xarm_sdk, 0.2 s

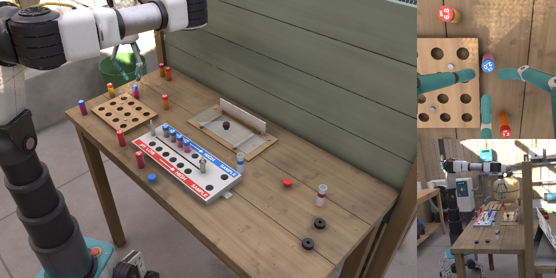R 519 -107 105, -1 0 -100, 51 -86 0, 35, tips 0 -24 200, 21 12 199, -21 12 199. Base. Camera -569 -774 814, 73 25 -64, 30 -95 -4
arm.set_servo_cartesian([519.0, -107.0, 104.8, -179.9, 0.4, 30.4])
arm.set_gripper_position(171)
arm.move_thumb(0.0, -24.1, 199.5)
arm.move_index(20.6, 11.8, 199.1)
arm.move_middle(-21.1, 11.9, 199.0)
base.move(0.0, 0.0, 0.0)

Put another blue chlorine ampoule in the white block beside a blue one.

arm.set_servo_cartesian([527.0, -98.2, 83.6, -179.9, -0.1, 30.4])
arm.set_gripper_position(169)
arm.move_thumb(0.0, -24.1, 199.6)
arm.move_index(20.7, 11.8, 199.1)
arm.move_middle(-20.4, 11.8, 198.9)
base.move(0.0, 0.1, 0.0)
